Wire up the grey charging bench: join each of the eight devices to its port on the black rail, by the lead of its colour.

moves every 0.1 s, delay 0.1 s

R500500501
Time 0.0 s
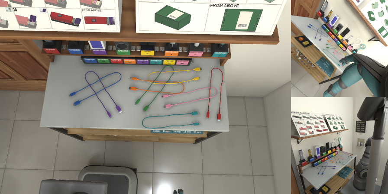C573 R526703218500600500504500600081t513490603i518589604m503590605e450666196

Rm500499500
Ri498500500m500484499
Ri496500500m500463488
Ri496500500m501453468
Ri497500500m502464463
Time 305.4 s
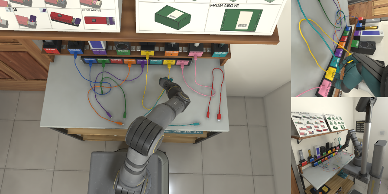C573 R526754351535574557412507546006t514527590i516552591m506538553e501658274

R475527534504476502500
R479533534504476503500
R484538532504477503500t502511495i502490495
R488539529504480503500t502513493i503488493
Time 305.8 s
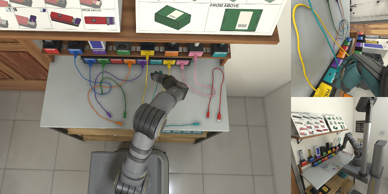C573 R516766364513572568401503517006t514527590i515552592m506538553e505672287

R491534524503486502500t502515492i503486492
R493527519502491501500t502516491i502484490
R496515511t503518490i502482489
Rt502514493i502485492
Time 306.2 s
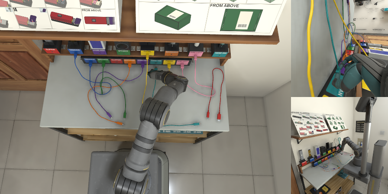C573 R513777372502570571400500502005t514527590i516552592m506538553e508686294

Rt502510495i501489494m500500499
Rt501509496i502490495
hold
hold
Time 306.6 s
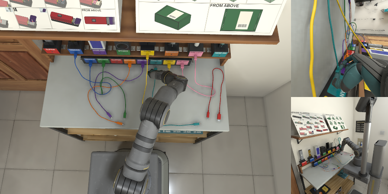C573 R513777372502570571400500502006t515527591i515552592m506538552e508686294

hold
R501501507498498499500
R502503513497496498500
R502503514497496498500
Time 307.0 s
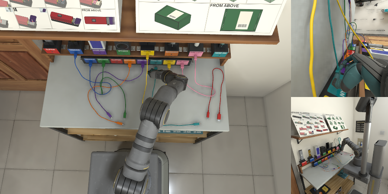C573 R513778374501572570400502500006t515527591i515552592m506538552e508689295

R501502511
R501500506
hold
hold
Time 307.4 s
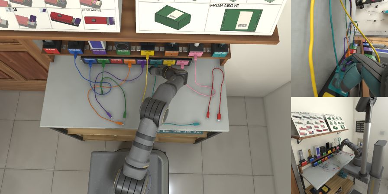C573 R514778377501573569400503498006t515527591i515552592m506538552e508692296

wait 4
R500500501
R500499501501501500500
R500499501
R500499502
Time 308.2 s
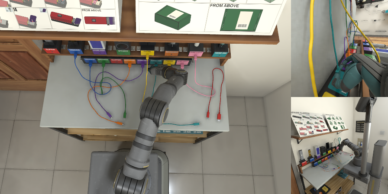C573 R514778377501572569400503499006t515527591i515552592m506538552e508692296

R500500503
R500500503
R500500503
R500500504t500512494i502489493m500500501
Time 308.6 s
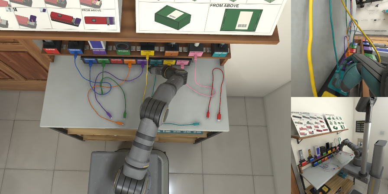C573 R514778378501572569400503499006t515527590i515552592m506538552e508692296

Rt501514493i503487492
Rt501516491i503485491
Rt501518490i501483490
Rt502520489i498483489
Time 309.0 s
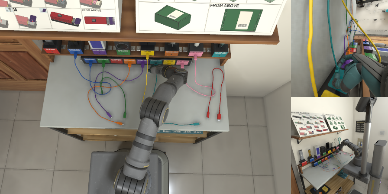C573 R514778379501572569400503499005t514527590i518552592m506538553e508693297

Rt503520488i502481487
hold
hold
hold
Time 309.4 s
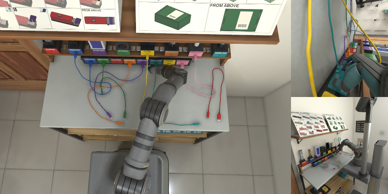C573 R513778379501572569400503499006t515527591i515552592m506538553e508693297

R501499502
Rt503523485i505479485
Rt503523484
Rt503524484
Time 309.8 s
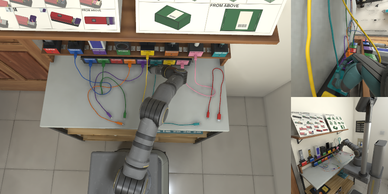C573 R513778379501572569400503499005t515527591i515552592m506538553e508693297

hold
R502500503500498499500
R503500504500492498500
R503500505500489497500
hold
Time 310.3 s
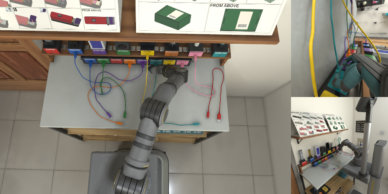C573 R514778379497572569401505491005t515527591i515552592m506538553e508695297

R500500505500502500500
R497499505500515504500
R496500505500522506500
R497500504500516504500
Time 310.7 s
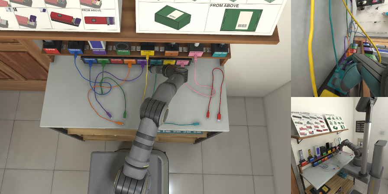C573 R513778379504572569400501504005t516527591i515552592m506538553e507692297

R500500504500503501500
R503500505500486496500
R505500505500479494500
R504500505500484496500
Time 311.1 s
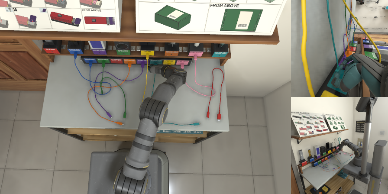C573 R514778380499572569400504494005t516527591i515552592m506538553e508695297

R501500505500497500500
R498500505500514504500
R496500506500522506500
R497501505500517504500
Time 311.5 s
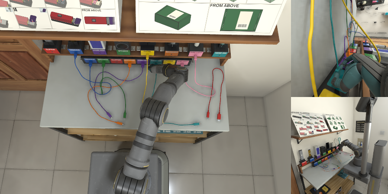C573 R513778380503572569400501504005t517527591i515552592m506538553e507693297

R500500505500503501500
R503500505500486496500
R505500505500479494500
R504501505500484495500t500523485i505478484
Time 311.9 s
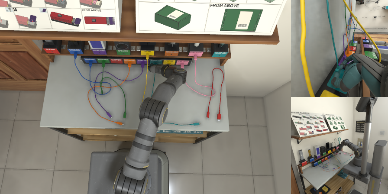C573 R514778380499572569400504494005t517527590i515552592m506538553e508695297

R501501505500497500500
R498500506500514504500
R497500506500522506500
R497500506500517504500
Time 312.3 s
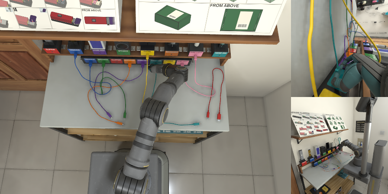C573 R513778381504572569400501504005t517527591i515552592m506538553e507693297

R500501504500505501500
R502500504500494499500
R502500504500489498500
R502500504500492498500
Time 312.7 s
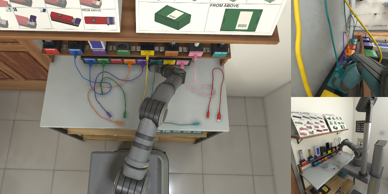C573 R513778381503572569400502502005t517527591i515552592m506538553e507694297

hold
hold
R500500502t500520487i504480487
R500500501t499509496i502491496
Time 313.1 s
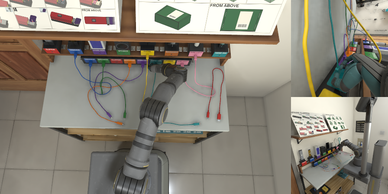C573 R513778381501572569400503499005t517527591i515552592m506538553e507694297

R500500500t500499500i500500501
Ri499501500
R500501496t500498500i499502500
R499502491t500498500i500503500
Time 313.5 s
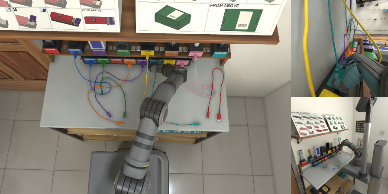C573 R513778380501572569400503499008t517525591i515553592m506538553e507694297

R499503487t500495501i500505500
R499502487t498493501i499506500m500499504
R500501492t498495500m500498506
Rt498498499m500499507
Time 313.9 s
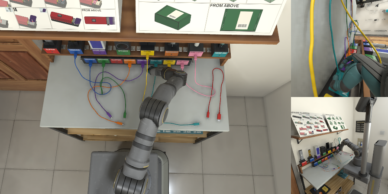C573 R513779376501572569400503499016t515519592i514559592m506537556e507691296

R500500499m500500505
Rm500501504
hold
hold
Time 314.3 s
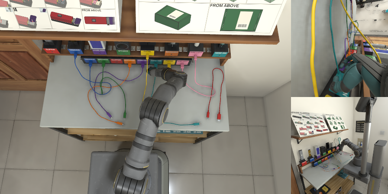C573 R513779376501572569400503499017t514519591i514560592m506537562e507691296

R499500500t500505500i501494500
R499501500
Ri501494500
Ri500494500
Rt500501500i500494500
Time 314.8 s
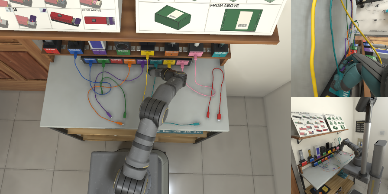C573 R513779376501572569400503499009t514524591i515554592m506537562e507691296

Rt500502500i501494500
Rt500503500i501494500
Rt500503498i501495497
Rt501513493i502487491m500500498
